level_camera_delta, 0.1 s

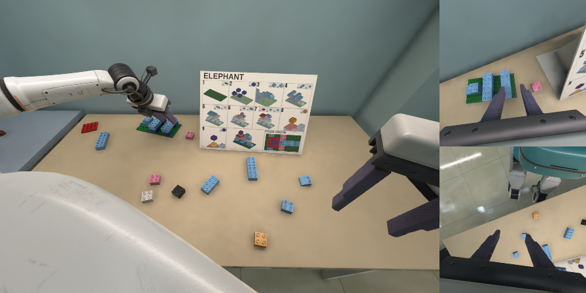R 244 270 102, 0 100 0, -87 0 50, 70. L -218 411 544, 14 87 48, 96 0 -28, 41. Base. Head 30 47. Camera 503, 0 73 69, 100 0 0

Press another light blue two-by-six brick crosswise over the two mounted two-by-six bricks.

R500500500 L534494467494498501500 B500500500
